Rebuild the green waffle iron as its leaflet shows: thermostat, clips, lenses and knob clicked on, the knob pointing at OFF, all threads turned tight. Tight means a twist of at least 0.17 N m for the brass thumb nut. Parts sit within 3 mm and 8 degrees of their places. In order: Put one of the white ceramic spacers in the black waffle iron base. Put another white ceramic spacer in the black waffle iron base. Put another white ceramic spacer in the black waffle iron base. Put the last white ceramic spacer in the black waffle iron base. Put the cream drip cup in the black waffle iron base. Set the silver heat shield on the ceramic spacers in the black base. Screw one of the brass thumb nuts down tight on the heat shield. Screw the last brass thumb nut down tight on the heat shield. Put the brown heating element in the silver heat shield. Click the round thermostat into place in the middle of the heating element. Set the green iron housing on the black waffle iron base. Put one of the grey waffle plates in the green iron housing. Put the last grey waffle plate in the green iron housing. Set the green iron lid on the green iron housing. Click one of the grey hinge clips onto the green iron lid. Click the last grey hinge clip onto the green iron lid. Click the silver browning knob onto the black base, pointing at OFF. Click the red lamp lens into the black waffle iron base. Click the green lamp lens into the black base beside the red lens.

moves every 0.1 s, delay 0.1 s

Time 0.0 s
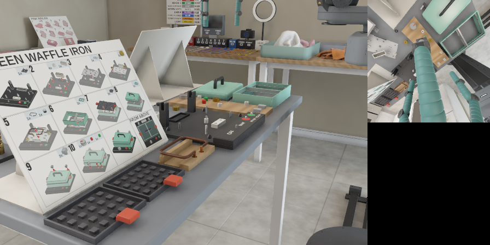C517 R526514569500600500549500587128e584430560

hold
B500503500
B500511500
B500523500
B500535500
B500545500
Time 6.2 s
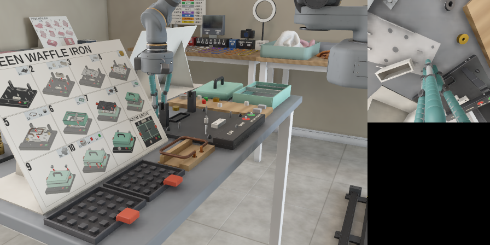C517 R480582540500600500549500587015e520470520

hold
hold
hold
R500489500
R501476499
R502464496
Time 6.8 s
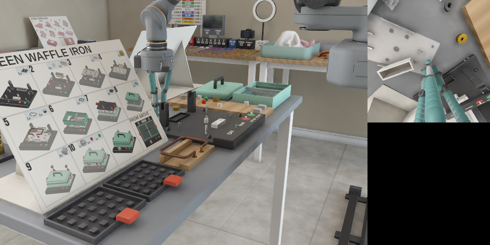C517 R480581540500600500549500587015e521469520

R504459491
R509460482
R513466472
R516476464
R519485459500501499500
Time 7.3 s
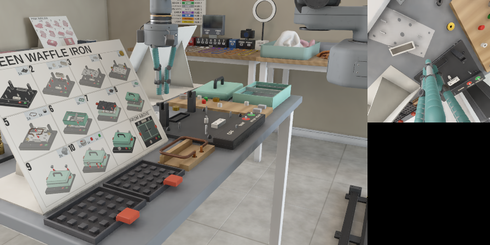C517 R483559531499600500549500587015e527451513

R520494456
R521499455
R520503456
R519507460
R513516472
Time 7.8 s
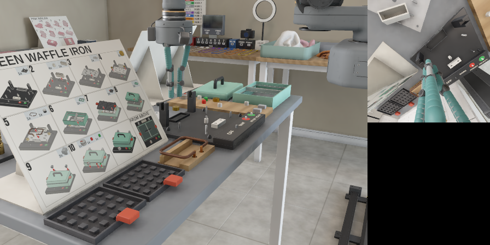C517 R494558507499600501549500587015e532440499

R508524484
R503523493
R500517499
R500509500
hold
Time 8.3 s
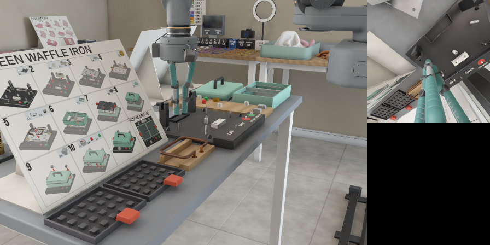C517 R496568501500600500549500587015e528443494

hold
hold
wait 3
R500504501500501500500
R501509501
R501512500
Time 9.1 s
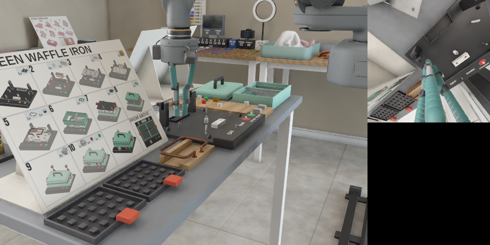C517 R496569501500600500550500587015e527444494

R501513500
R500512500
R500512500
R500512500
R500512501
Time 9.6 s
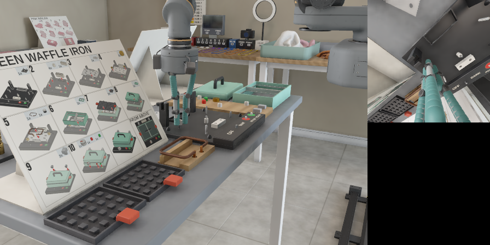C517 R497575501500600500550500587015e524448495

R500507500
R500503500
hold
hold
R500500500500500500510
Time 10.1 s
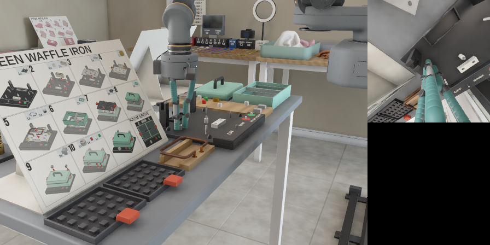C517 R497578501500600500550500587015e522451495

hold
hold
hold
hold
hold
R500486500
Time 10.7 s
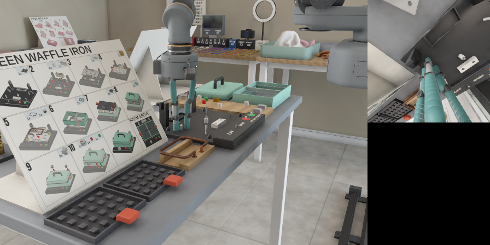C517 R497579501500600500550500587025e522451495

R500471501
R502459503
R504452506
R507449512
R511451518500500499508
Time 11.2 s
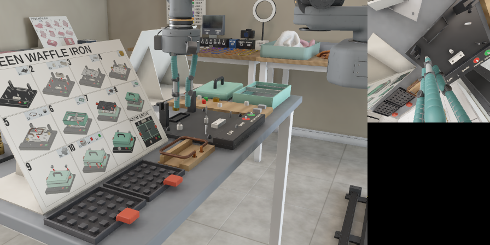C517 R498559503499600500550500587025e531440495

R516457527
R519464535
R522474542
R525483546
R527491548500499499500
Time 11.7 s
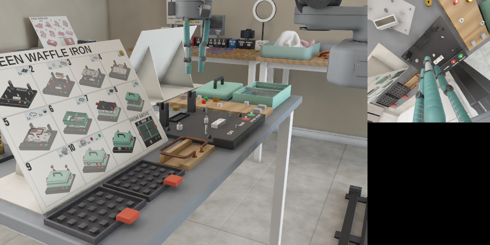C517 R507540520499600500550500587033e549429501

R527496548
R526499548
R526500549
R527500549
R526501547
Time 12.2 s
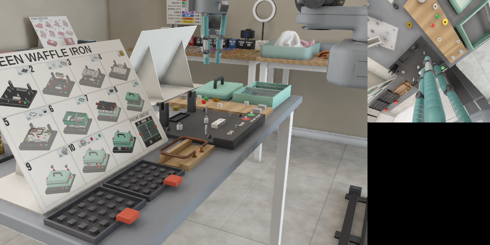C517 R522538546500600500549500587033e559428516

R521509540500499500500
R516517530
R508520516
R502517505
R500510500
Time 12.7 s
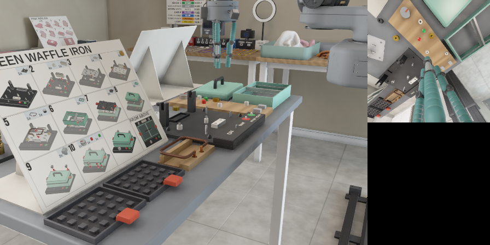C517 R531545561500600499548501588033e562431529

R500503499
hold
hold
hold
R500501500
R500505500e499505499
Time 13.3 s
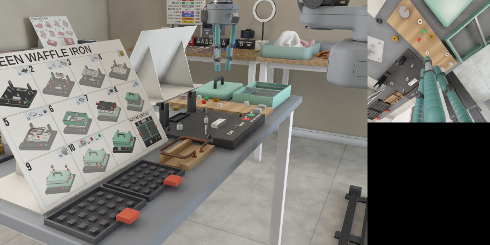C517 R531547561500600500548500588033e561432530

R500512500e499512499
R499519500e499519500
R500525500e498523502
R500526500e498523502
R500522500e499521500
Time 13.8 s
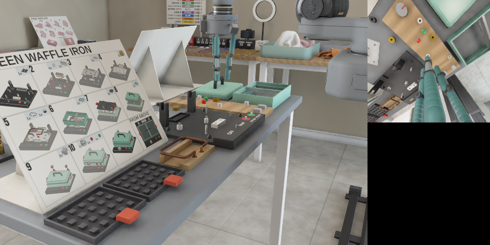C517 R531556561500600500548500588033e561439530

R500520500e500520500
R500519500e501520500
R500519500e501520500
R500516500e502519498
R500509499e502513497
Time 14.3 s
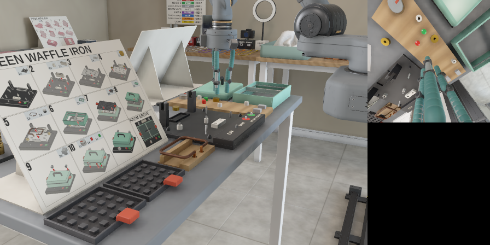C517 R531567561500600500548500587033e560450531

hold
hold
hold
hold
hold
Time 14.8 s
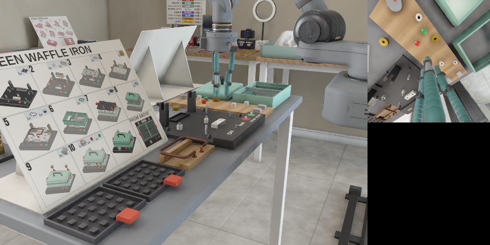C517 R531568561500600500548500588033e561453530

hold
hold
R508500501
R517500501
R524500502
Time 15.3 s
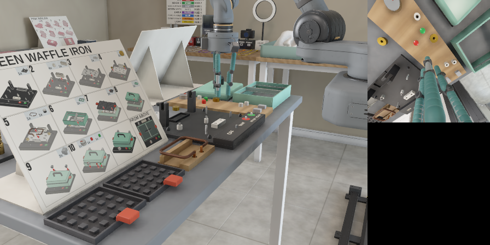C517 R532568561500600500548500588033e562453530

R525501502
R521501502
R515500501
R508500500
hold
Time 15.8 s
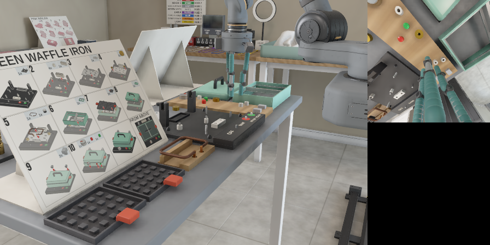C517 R544568562499600500548500588033e569451530

hold
hold
hold
R502500500500504499500
R505500500500509499500
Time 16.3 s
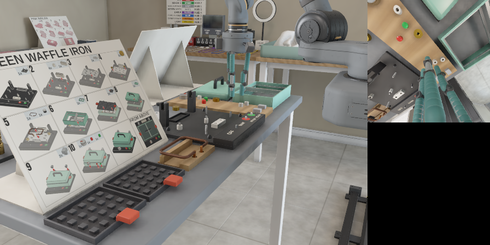C517 R544569562500600500549500587033e569450530

R507500500500513500500
R509500501500515500500
R509500501500515500500
R508500501500514500500
R506500500500511500500
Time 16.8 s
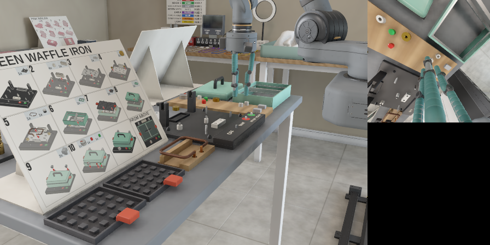C517 R548569562500600500569500572033e570450530

R505500500500508500500
hold
hold
hold
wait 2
R501510500
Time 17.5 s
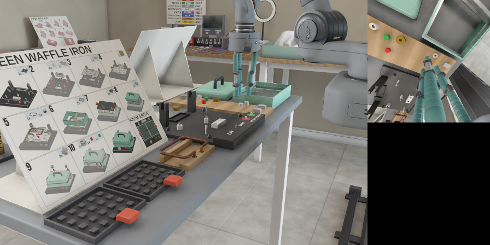C517 R550569562500600500576500566033e571450530

R501520501
R501524501
R500520501
R500511500
hold
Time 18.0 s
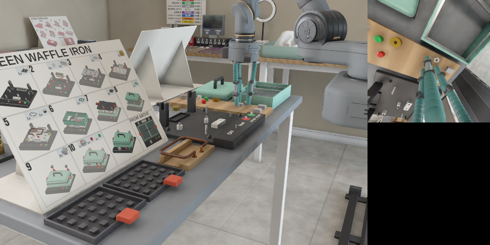C517 R550577562500600499575500566033e568454536

hold
R500500500500500500476
hold
hold
hold
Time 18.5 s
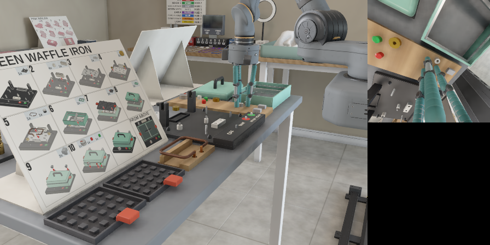C517 R550578562500600500576500566028e567454536

hold
hold
hold
hold
hold
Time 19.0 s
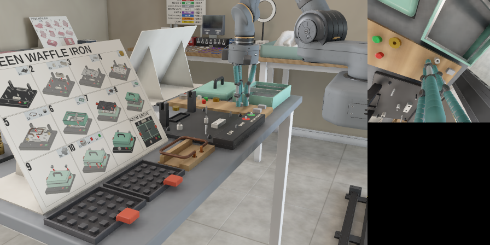C517 R550578562500600500575500566015e567454536

hold
R500487499
R499473497
R496463489
R492462479
R487472465500501499500
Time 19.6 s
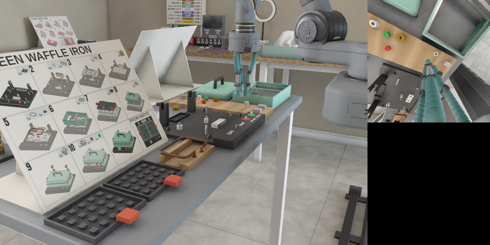C517 R549566559499600500576500566015e571449529

R483486454
R481496449
R481500450499501500500
R484506457
R488512467
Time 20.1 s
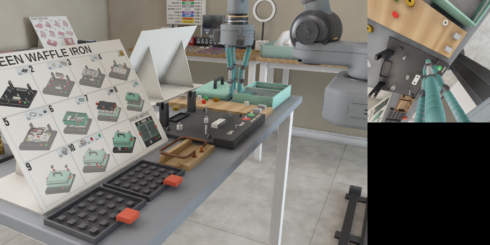C517 R539561535500600501577499564015e570444509

R493516482
R498516494
R500510500
hold
R500500500
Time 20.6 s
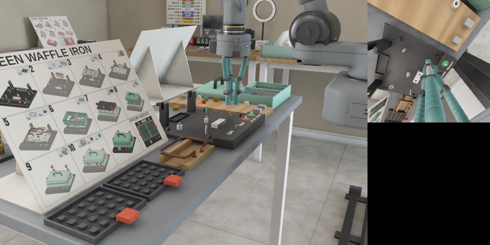C517 R537568529500600500577500564015e564446507

hold
hold
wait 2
R500504501
R500509501
R500512501
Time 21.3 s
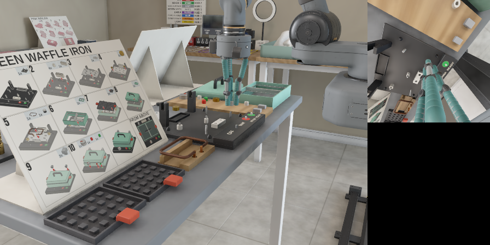C517 R537569529500600500577500564015e564446508

R500512501
R500512500
R500512500
R500512500
R500511500
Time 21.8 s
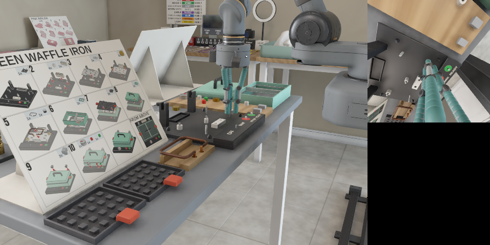C517 R537576529500600500577500564015e558449512

R500507500
R500502500500499500500
hold
hold
R500500500500500500510
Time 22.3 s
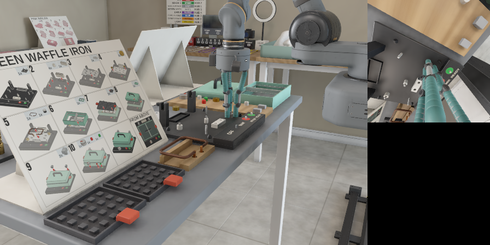C517 R537578529500600500576500565015e556450514

hold
hold
hold
hold
hold
R500488500
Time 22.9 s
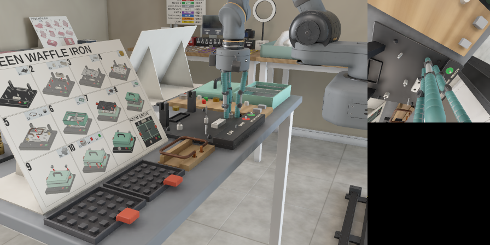C517 R537578529500600500576500565025e556450514

R500476501
R504466507500499500500
R508463516500498500507
R513472529500496500500
R518485539500495499500
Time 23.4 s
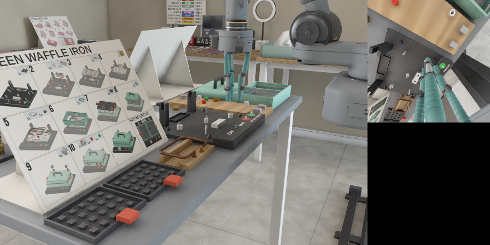C517 R538565532500600500575500566026e567445508

R521495545499494499500
R522499546500493499500
R523500546500493500500
R521501544500494500500
R517507536501496500500
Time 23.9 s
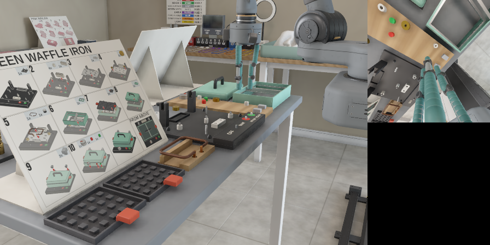C517 R551561557500600499566501575032e575446521

R512514526501497500500
R506517513501498500500
R502516505
R501510500
hold
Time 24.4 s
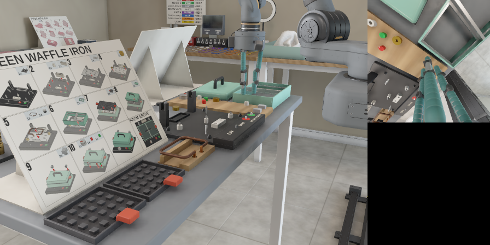C517 R556568567500600499563500578032e576449533

hold
hold
hold
R500510500
R501520501
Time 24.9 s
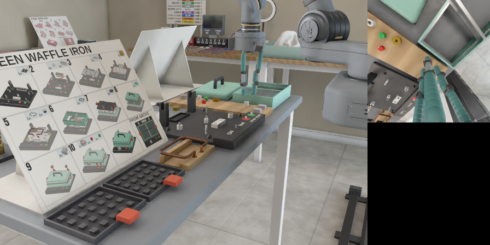C517 R556569566500600500563500578032e575449533

R501523501
R500520501
R500511500
R500503499
hold
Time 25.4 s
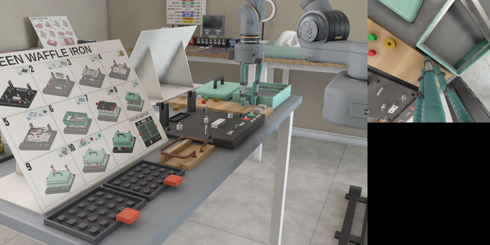C517 R556578567500600500563500578032e572454540

R500500500500500500476
hold
hold
hold
hold
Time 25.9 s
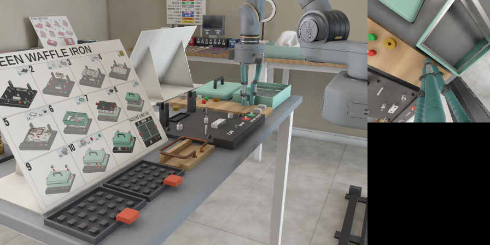C517 R556578567500600500563500578017e572454539

hold
hold
hold
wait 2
R500488500
R499475498
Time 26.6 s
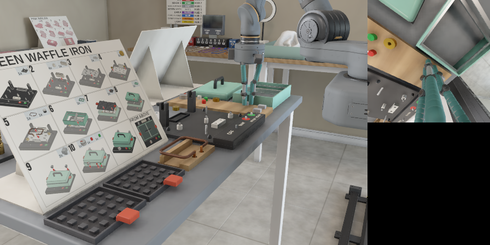C517 R556578567500600500563500578015e572454539

R496464492
R492461484
R485468472
R480479462
R477490456
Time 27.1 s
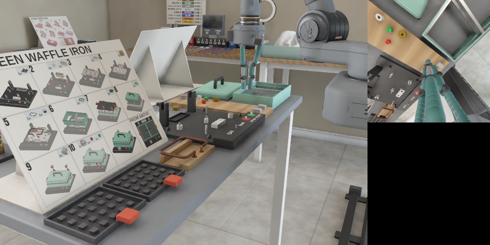C517 R552561560500600501563500578014e577446525

R477497454
R477500453
R476500454
R476500454
R477500454
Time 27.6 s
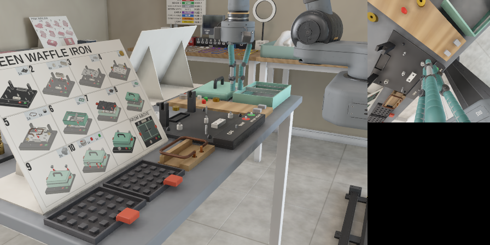C517 R539559536500600501563499577014e572444508

R476500454
R476500454
R476500454500501500500
R476500454
R477500454
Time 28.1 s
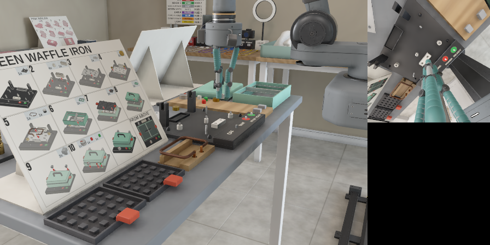C517 R526559512501600501564499577014e565444494

R478502456
R482511465
R488520477
R494521489
R498517497499500501500
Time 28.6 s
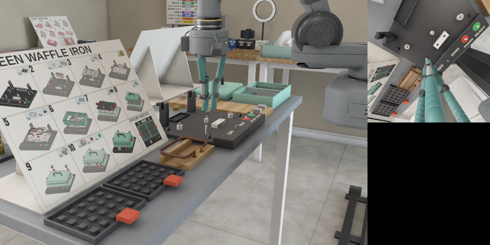C517 R515563491501600501564499577015e554446484

R500509500
hold
hold
hold
hold
